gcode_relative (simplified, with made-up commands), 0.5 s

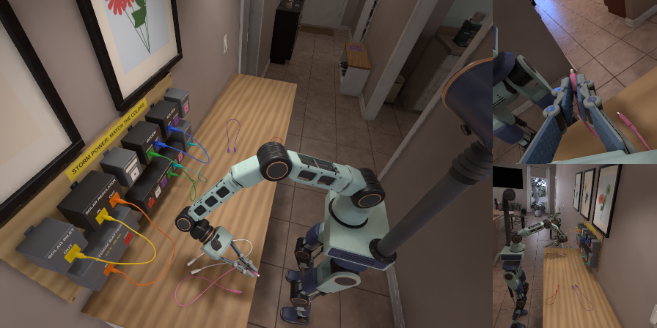R 347 292 134, -86 20 -47, 31 93 -18, 8. Base. Camera 335 625 992, 13 -69 -71, -97 -25 7

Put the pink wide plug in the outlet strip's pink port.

G91 G1 X4.9 Y-66.7 Z37.4 A-9.4 B12.7 C-26.4 S4.0
